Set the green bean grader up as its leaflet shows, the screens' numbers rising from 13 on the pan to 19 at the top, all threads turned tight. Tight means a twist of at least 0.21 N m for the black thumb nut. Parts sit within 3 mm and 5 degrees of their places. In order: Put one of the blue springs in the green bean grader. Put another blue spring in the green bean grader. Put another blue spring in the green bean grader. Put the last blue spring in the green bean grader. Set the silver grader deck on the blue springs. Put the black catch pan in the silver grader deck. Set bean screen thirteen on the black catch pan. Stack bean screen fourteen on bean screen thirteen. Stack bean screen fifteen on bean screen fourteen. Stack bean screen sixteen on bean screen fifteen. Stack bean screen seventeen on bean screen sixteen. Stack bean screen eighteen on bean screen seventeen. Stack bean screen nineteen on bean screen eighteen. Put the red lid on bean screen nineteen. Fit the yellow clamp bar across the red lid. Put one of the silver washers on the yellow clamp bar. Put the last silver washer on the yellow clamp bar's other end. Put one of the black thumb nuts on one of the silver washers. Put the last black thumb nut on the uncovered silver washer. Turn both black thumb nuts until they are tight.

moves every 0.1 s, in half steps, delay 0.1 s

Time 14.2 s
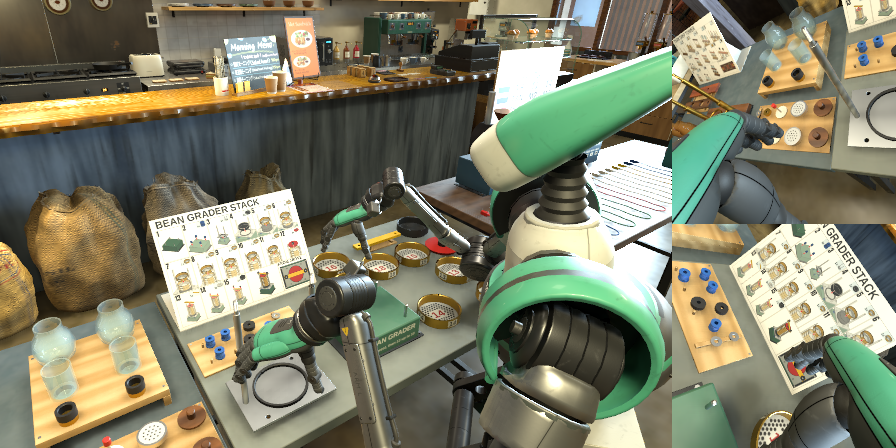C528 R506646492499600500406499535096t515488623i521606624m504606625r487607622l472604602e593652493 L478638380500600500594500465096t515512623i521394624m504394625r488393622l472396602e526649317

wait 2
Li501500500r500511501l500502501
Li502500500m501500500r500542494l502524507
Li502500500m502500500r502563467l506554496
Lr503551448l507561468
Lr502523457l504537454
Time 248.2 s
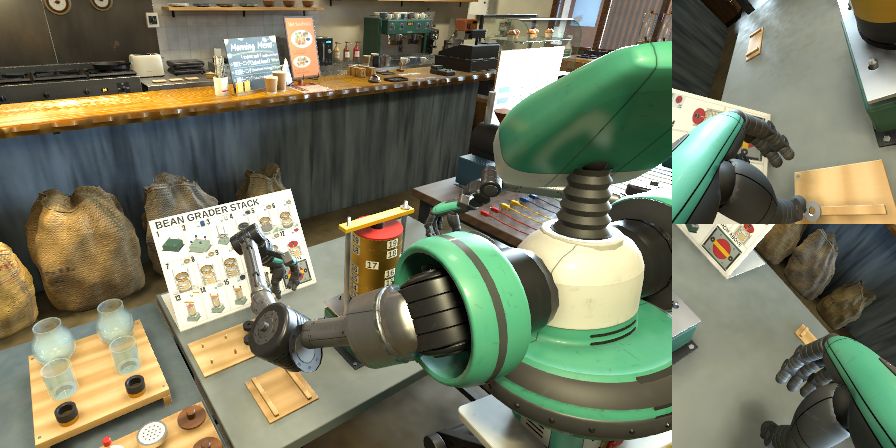C528 R572651516501600500427501568040t515519625i521574625m504574625r487575622l473577609e670603469 L466679491500600500442500419037t515479625i523428625m506427625r490460566l479461560e477632395

L473540493500502500500
L484520496
L493508499
hold
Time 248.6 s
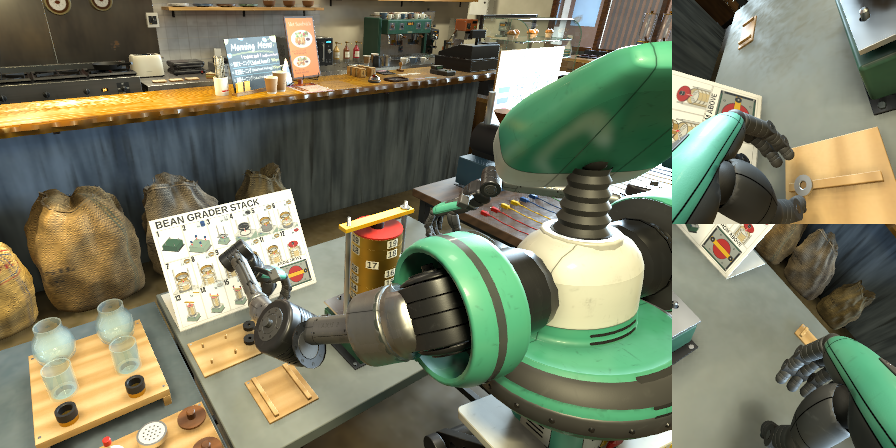C528 R572651516501600500427501568040t515519625i521574625m504574625r487575622l473577609e670603469 L461687490501600500440501420037t515479625i523428625m506427625r490460566l479461560e478632398

L500500500
hold
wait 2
L500518503499502501500
L500538506
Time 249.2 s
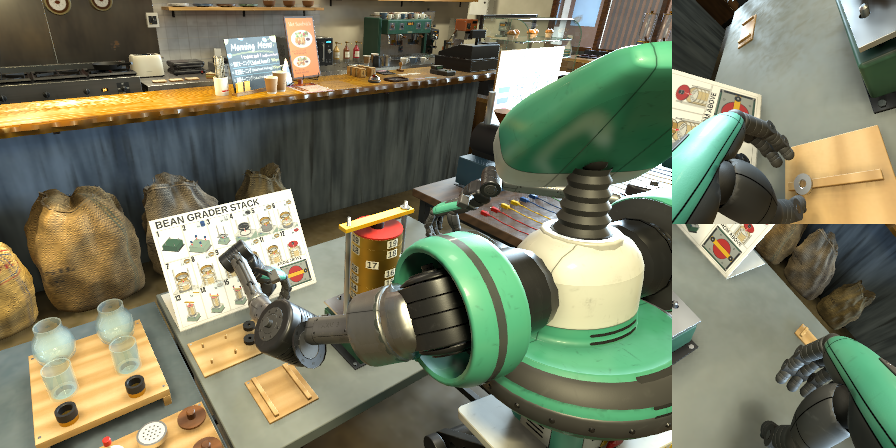C528 R572651516501600500427501568040t515519625i521574625m504574625r487575622l473577609e670603469 L461687490500600500440500420037t515479625i523428625m506427625r490460566l479461560e478632398

L500546506
L500542503
L500526500
hold
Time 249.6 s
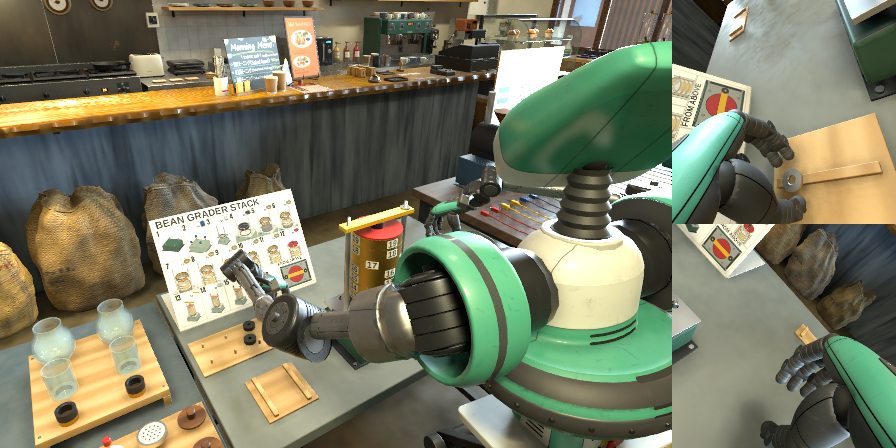C528 R572651516501600500427501568040t515519624i521574625m504574625r487575622l473577609e670603469 L461695491500600499440500420037t515479625i523428625m506427625r490460566l479461560e481632402

hold
Lt500496500i500502500m500503500
Lt500491500i500507500m500508500
Lt500487500i500511500m500512500
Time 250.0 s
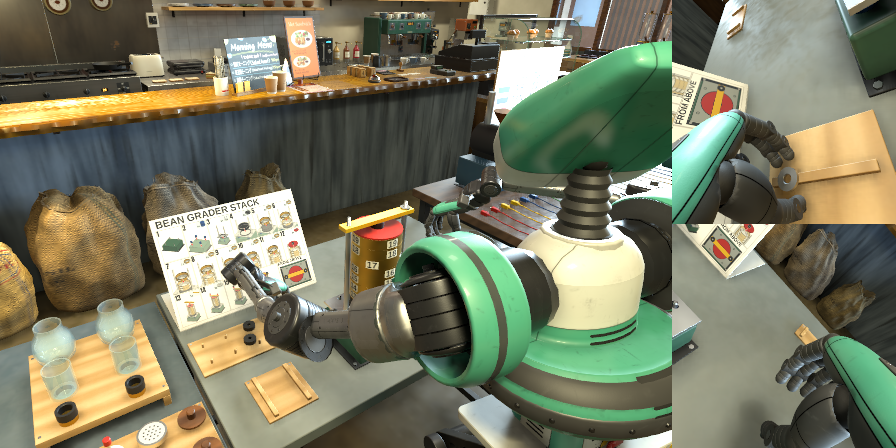C528 R572651516501600500427501568040t515519625i521574625m504574625r487575622l473577609e670603469 L461696491500600500440500420034t515478625i523429625m506429625r490460566l479461560e482632402

Lt500487500i500511500m500512500
Lt501497499i500501500m500501500
Lt501494497i500499499m500501498r500500499l500500499
Lt501489496i500501499m500503497r500500497l501500497
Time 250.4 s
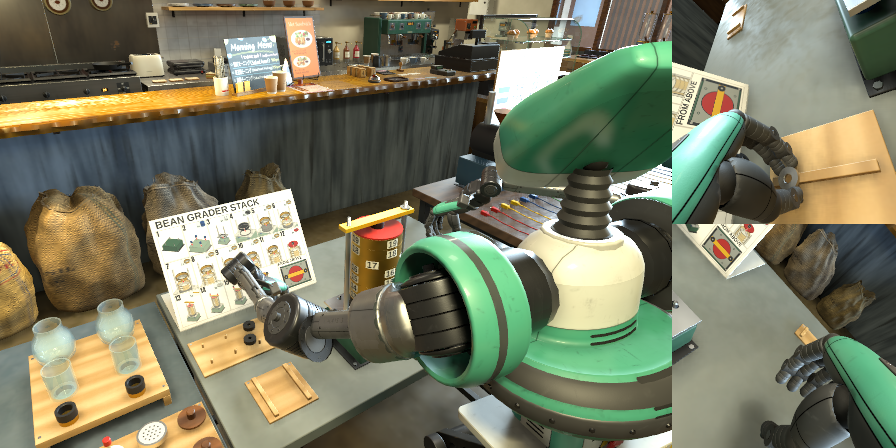C528 R572651516501600500427501568040t515519625i521574625m504574625r487575622l473577609e669603469 L461696491500600500440499420019t515470625i523437625m506436626r490460566l479461560e482632402

Li500503499m500505498
Li499504499m500506498r500500497l501499497
Li499505499m500507498r500500497l501499497
hold
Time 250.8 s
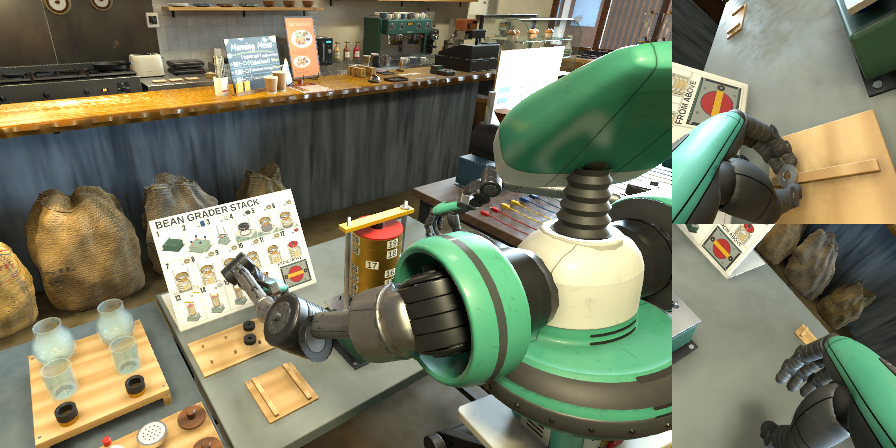C528 R572651516501600500427501568040t515519625i521574625m504574625r487575622l473577609e670603469 L461696491500600500440500420016t516467624i524437625m506436625r490460562l479461556e482632402

Lr500500497l500500498
hold
L500496500i499503499r500499497l500500498
L500480500
L501458499
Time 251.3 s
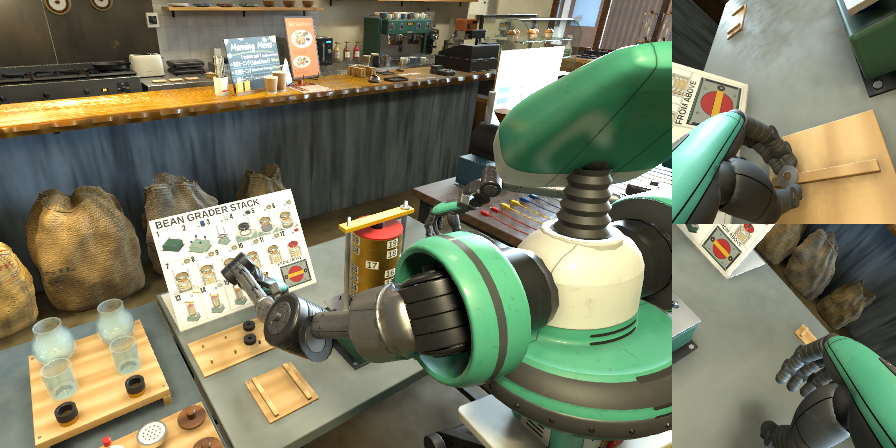C528 R572651516501600500427501568040t515519625i521574625m504574625r487575622l473577609e670603469 L461696491500600500440500420016t515468624i523437625m506437625r490460559l479460553e482632402

L508430494501498501500t499491498i500504499r500499499l500499499
L518410490500494500500e467498451
L530400484500490500500e465494447
L538398478499486499500i499503499r499499499l500499499
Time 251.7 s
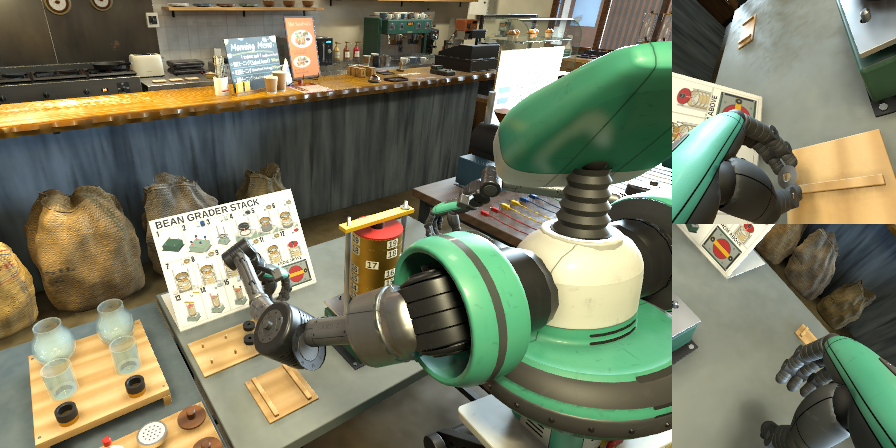C528 R572651516501600500427501568040t515519624i521574625m504574625r487575622l473577609e669603469 L462683490499600500441500419016t515468624i524438625m506437625r490459557l479459552e477632396

L545396477500484497500
L546400475500484497500
L546400475500484500500
L545398474500482500500
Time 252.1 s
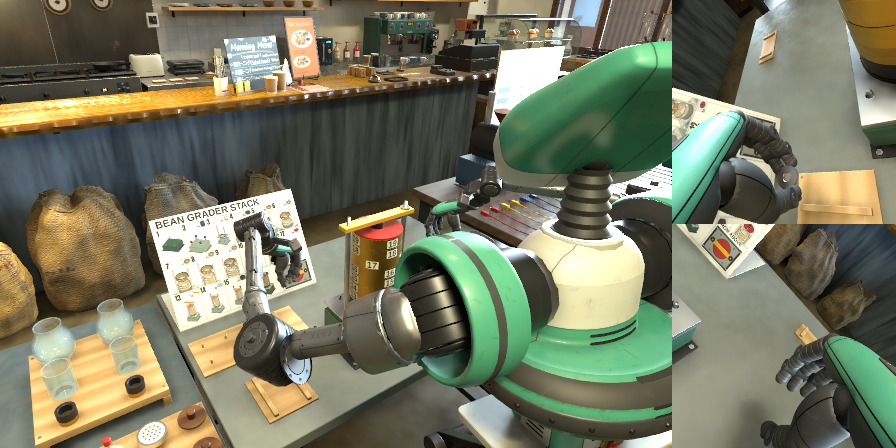C528 R572651516501600500427501568040t515519625i521574625m504574625r487575622l473577609e670603469 L471662485499600500450500413016t514468624i523438625m506437625r490458556l478458551e472630386

L546398475500482497500
L546398475500484497500
L545396477499484499500
L545398477499484499500
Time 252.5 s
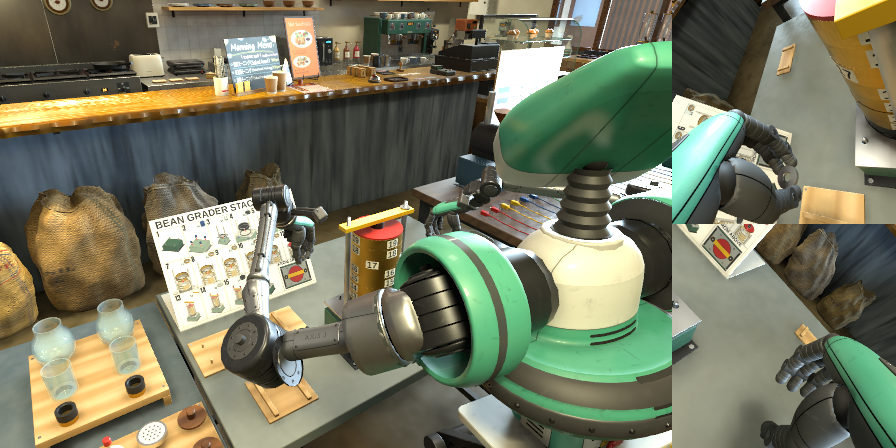C528 R572651516501600500427501568040t515519625i521574625m504574625r487575622l473577609e670603469 L481641480499600501461500408016t514468624i523438625m506437625r490458556l478458551e468627382

L545398477499484499500
L546398475499484499500
L551400474499484499500
L552404473500484500500
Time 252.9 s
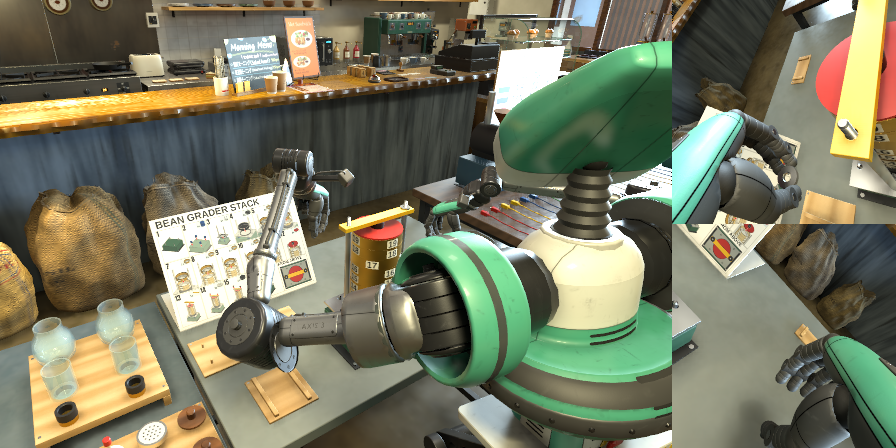C528 R572651516501600500427501568040t515519625i521574625m504574625r487575622l473577609e669603469 L490620475499600500473500404016t514468624i523438625m506437625r490458556l478458551e466620386

L558418472500486500500
L559436474499486499500e497460525
L552464478499490499500e493462510
L537484483500492500500e493476501
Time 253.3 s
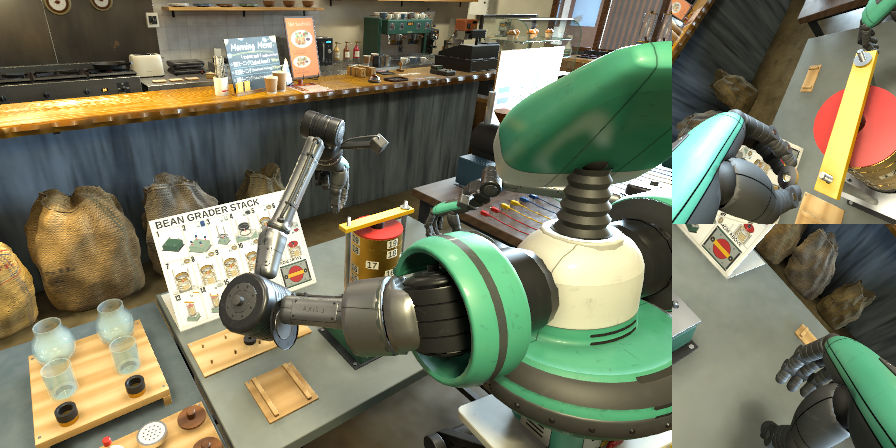C528 R572651516501600500427501568040t515519625i521574625m504574625r487575622l473577609e669603469 L502604469499600500484500401016t514468624i523438625m506437625r490458556l478458551e467613393

L521498490
L510500496
hold
L503498500
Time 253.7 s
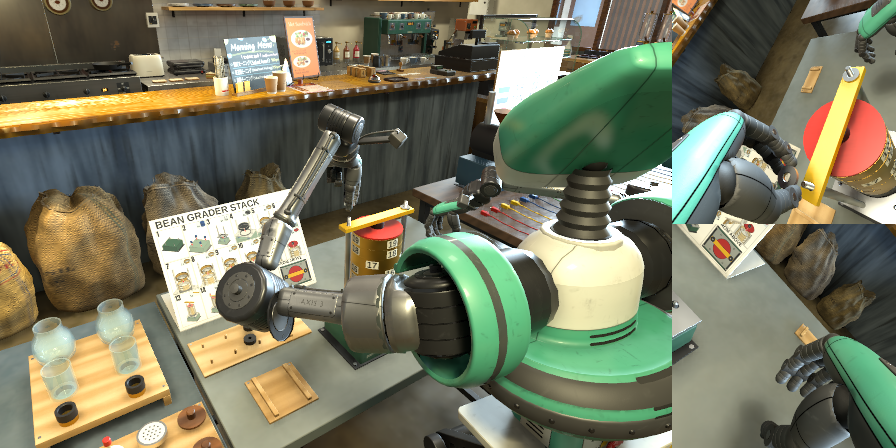C528 R572651516501600500427501568040t515519625i521574625m504574625r487575622l473577609e670603469 L507602467499600500487500401016t514468624i523438625m506437625r490458556l478458551e466610393

Lt501491497r500499500
hold
hold
L497514500
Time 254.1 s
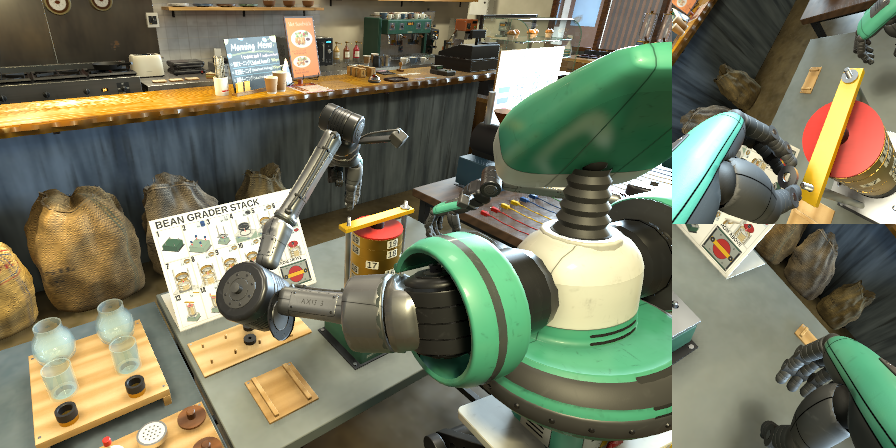C528 R572651516501600500427501568040t515519625i521574625m504574625r487575622l473577609e670603469 L507602467499600500487500401016t515468624i523438625m506437625r490457556l478458551e466610394

L496528499
L496536499
L496534499
L499526499
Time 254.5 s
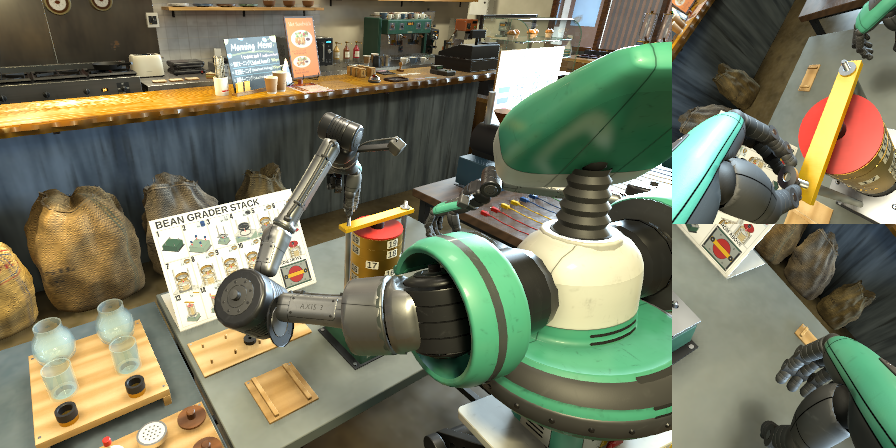C528 R572651516501600500427501568040t515519625i521574625m504574625r487575622l473577609e670603469 L507606467499600500487500401016t515468624i523438625m506437625r490457556l478458551e465612391

L500514500
L500506500
hold
hold
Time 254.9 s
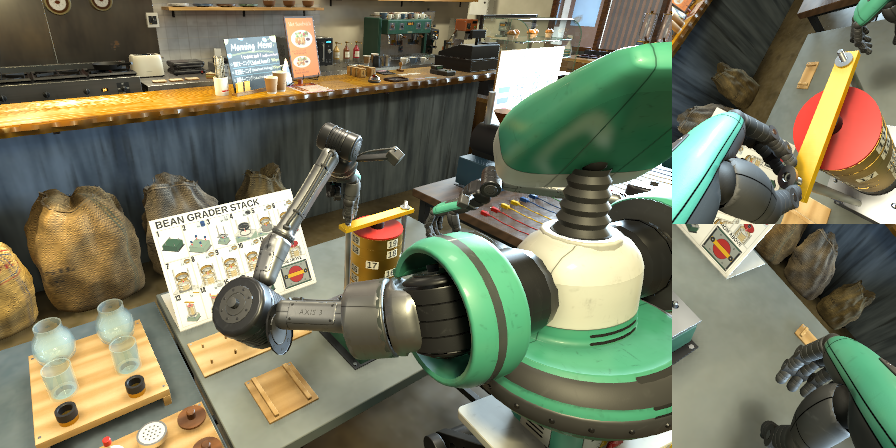C528 R572651516501600500427501568040t515519625i521574625m504574625r487575622l473577609e670603469 L507610467499600500487500401016t515468624i523438625m506437625r490457556l478458551e465614389

hold
L500500500
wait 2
L500508500
L499516499t500493498i500502499m500504498
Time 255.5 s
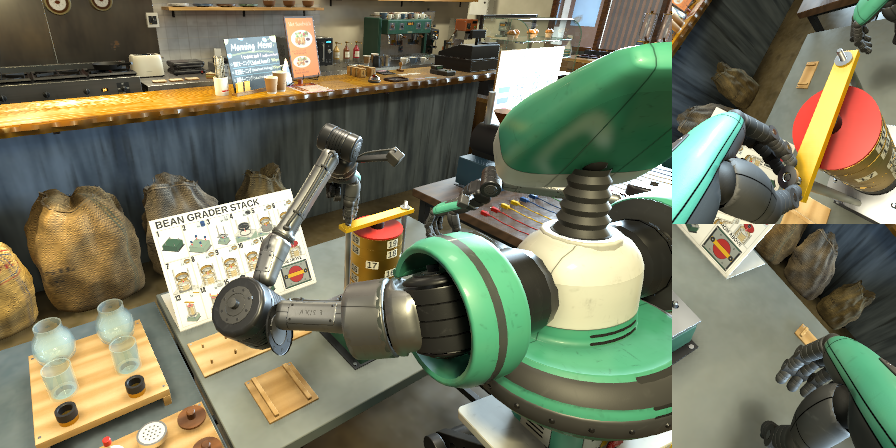C528 R572651516501600500427501568040t515519625i521574625m504574625r487575622l473577609e670603469 L507610467499600500487500401016t515468624i523438625m506437625r490457556l478458551e465614389

Lt500498500i500501500m500501500
Lt500501500i500499500m500499500
Lt500501500i500499500m500499500
Lt500502500i500498500m500498500
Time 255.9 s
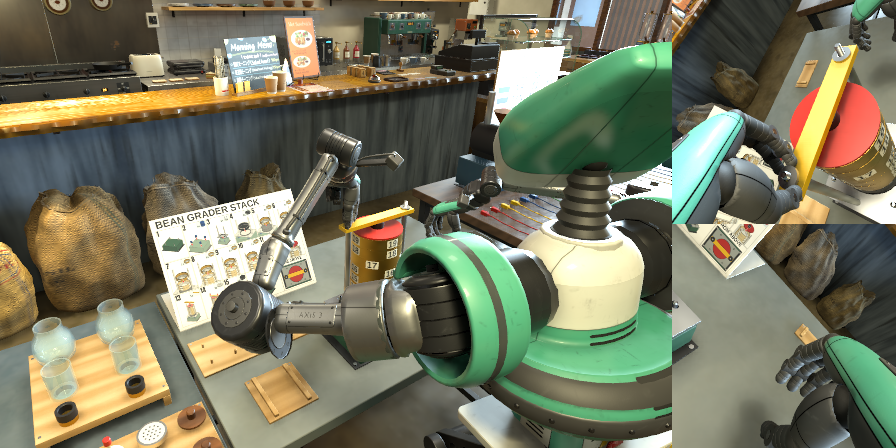C528 R572651516501600500427501568040t515519625i521574625m504574625r487575622l473577609e670603469 L506612467499600500487500401018t515469624i524437625m506436625r490457556l478458551e465615387

Lt500502500i500497500m500498500
L501500499t500507500i500494500m500495500r500501501l500501501
Lt500508500m500495500r500502504
Lt500506500r500501504l501502505
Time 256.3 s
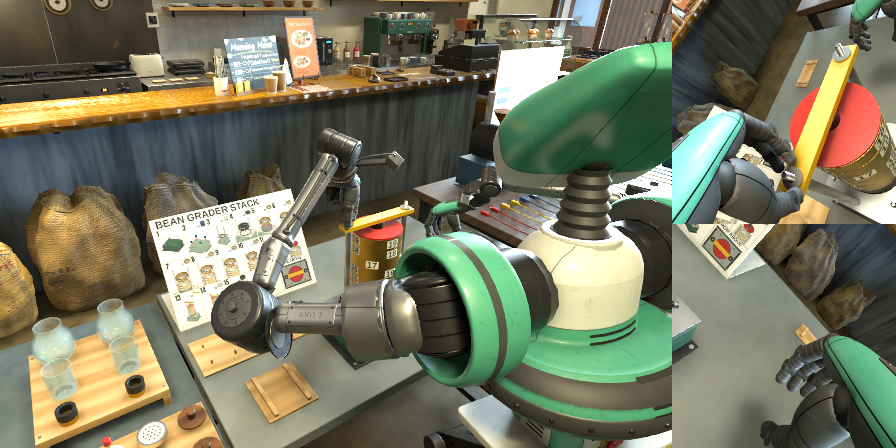C528 R572651516501600500427501568040t515519625i521574625m504574625r487575622l473577609e670603469 L506612467499600500487500401024t515472624i524433625m506433625r490457556l478459551e465615387

L500500500t500502500i500498501r500501507l501501504
L500498500i500498501l501502504
L500482500r500501505l501501503
L500464500t500502500i500495500m500497500r500500502
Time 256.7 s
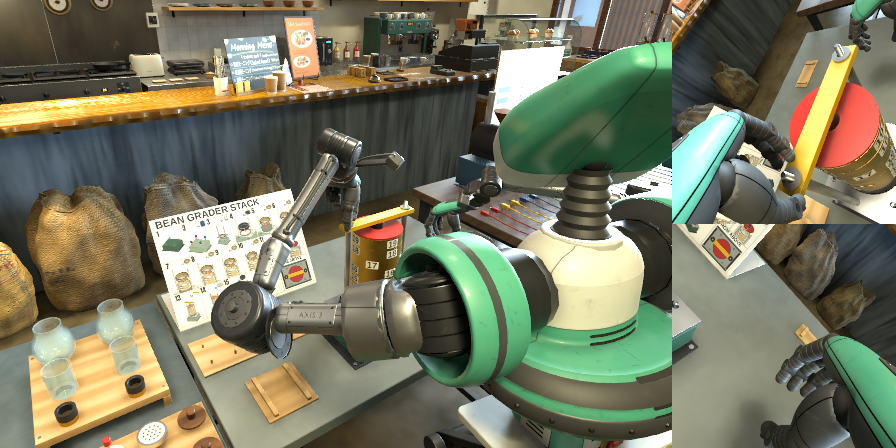C528 R572651516501600500427501568040t515519625i521574625m504574625r487575622l473577609e670603469 L507612467499600500487500401033t515478624i524430625m506429625r490459563l479461556e465615387

L499458501t500505500i500494500m500494500r500500502l500500502
L492466503t500505500
L476488507500502500500
L461514512500504500500l500499501
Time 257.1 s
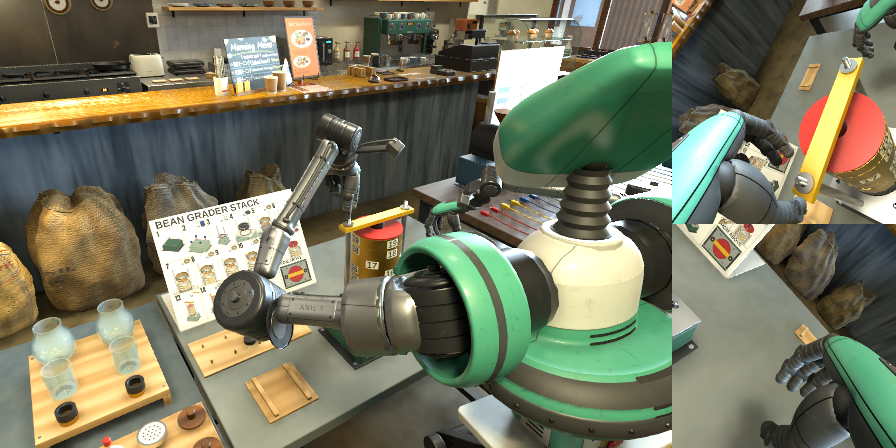C528 R572651516501600500427501568040t515519625i521574625m504574625r487575622l473577609e670603469 L506605467499600500487500401042t515481624i524424626m506424625r490460566l479462559e465612391

L444546512500508500500
L432566509500510500500
L431582502500510500500
L435588498501510499500
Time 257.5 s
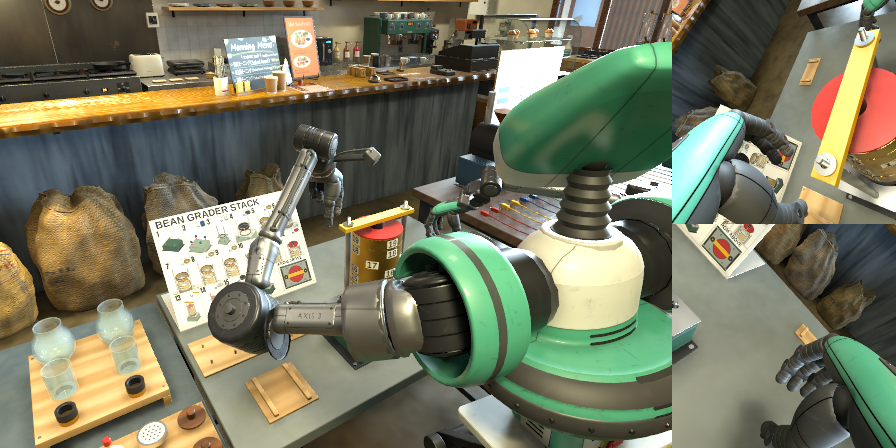C528 R572651516501600500427501568040t515519625i521574625m504574625r487575622l473577609e670603469 L495613469499600500482500402045t515483624i524423626m506423625r490460566l478461560e464615384

L438594495500510500500
L438594492500510500500
L439594491501510501500
L441594492501510501500
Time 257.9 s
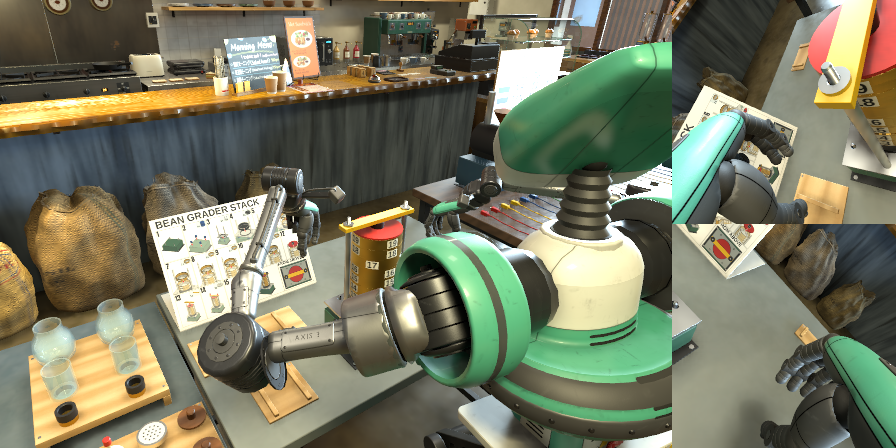C528 R572651516501600500427501568040t515519625i521574625m504574625r487575622l473577609e670603469 L482632469500600500475500403045t515483624i524423626m506423625r490460566l478461560e463620371

L439596494500512500500
L441596495500512500500
L439594496500510500500
L439594496500510500500
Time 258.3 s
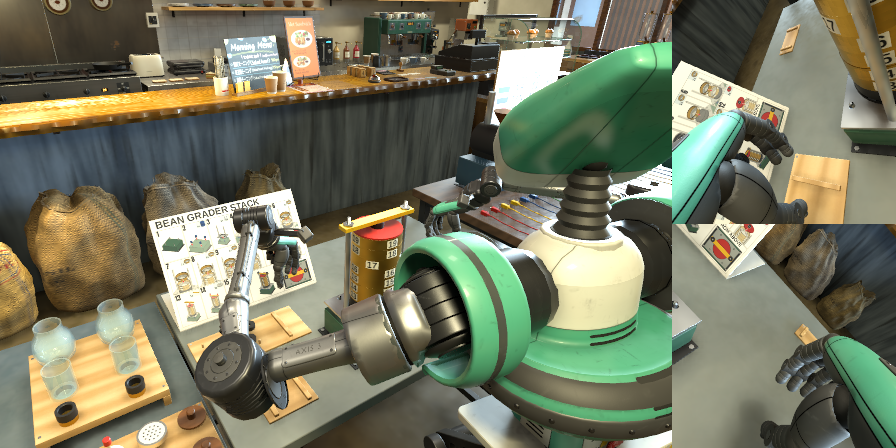C528 R572651516501600500427501568040t515519625i521574625m504574625r487575622l473577609e670603469 L469652467500600500467500406045t515483624i524423626m506423625r490460566l478461560e464623364

L439594496500510500500
L441592498500510500500
L441588498500510503500
L446580498500510503500
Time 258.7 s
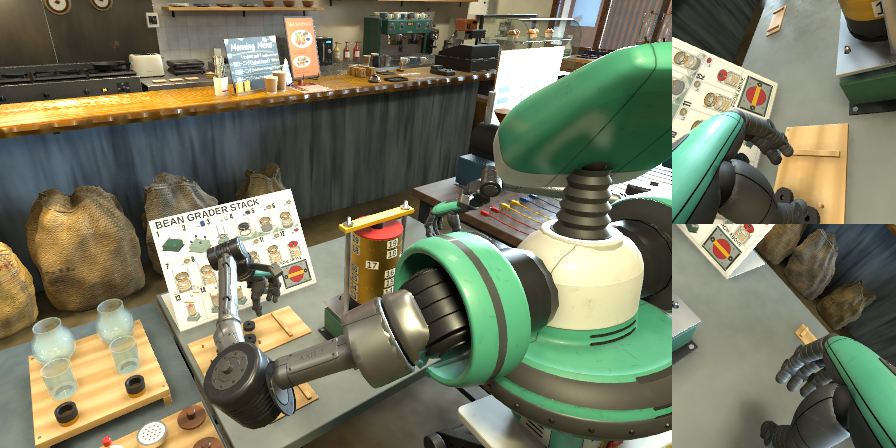C528 R572651516501600500427501568040t515519625i521574625m504574625r487575622l473577609e670603469 L457672467501600500460500408045t515483624i524423626m506423625r490460566l478461560e466628366

L459560496
L475538497500504500500
L486518497
L494508497
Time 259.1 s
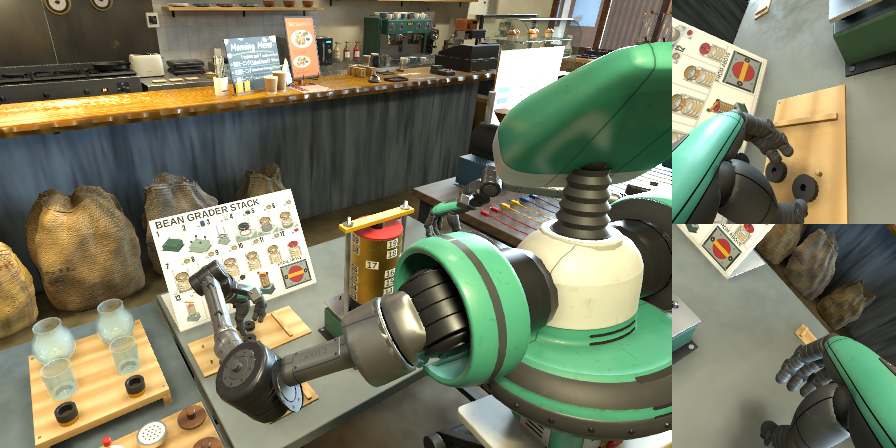C528 R572651516501600500427501568040t515519625i521574625m504574625r487575622l473577609e670603469 L448685466501600500455500411045t515483624i524423626m506423625r490460566l478461560e469632371

L499502499
hold
hold
L501512504501500501500
L501524507
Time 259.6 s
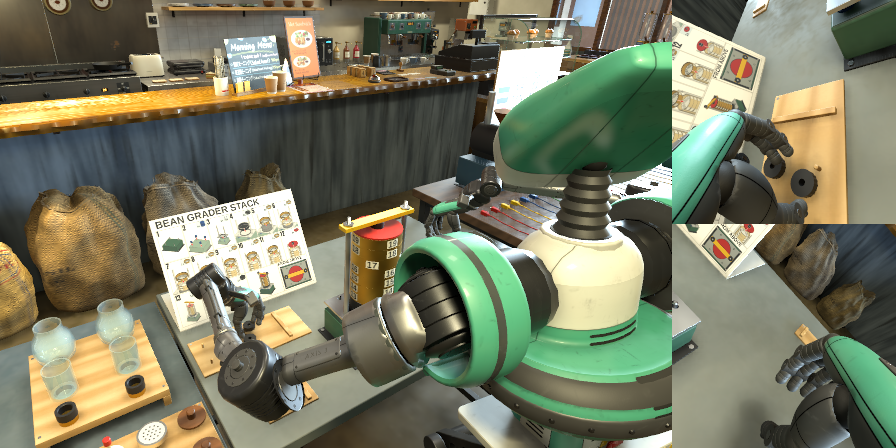C528 R572651516501600500427501568040t515519625i521574625m504574625r487575622l473577609e670603469 L447686466501600500455500411045t515483624i524423626m506423625r490460566l478461560e469632372

L501534507
L500536506
L500536503
L500528500500500503500
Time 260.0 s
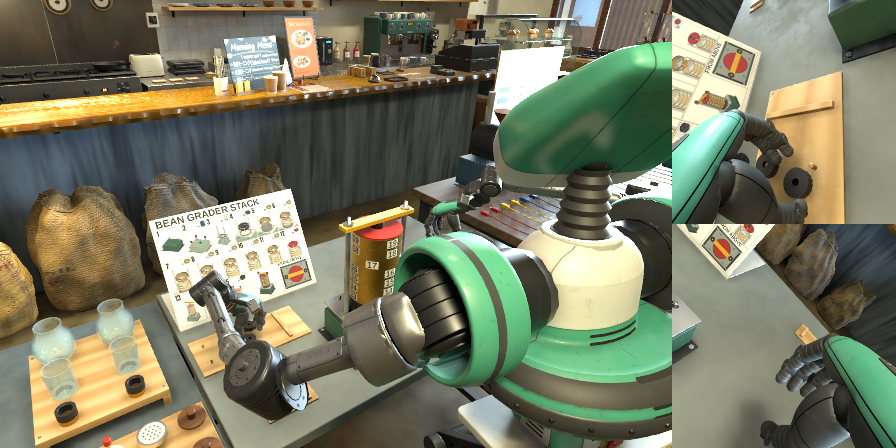C528 R572651516501600500427501568040t515519625i521574625m504574625r487575622l473577609e670603469 L447691468500600500455500411045t515483624i524423626m506423625r490460566l478461560e471634374

L500514500
hold
hold
Lt500497500i500504500m500503500
Lt500492500i500509500m500509500
